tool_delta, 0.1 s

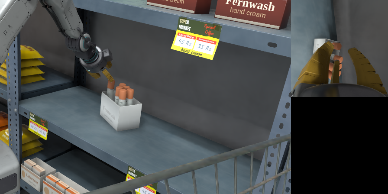R -107 375 1188, 34 63 70, 24 -78 58, 47. Camera 572, 4 36 93, 99 -12 0

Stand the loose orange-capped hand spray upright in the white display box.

R500501460500500500514
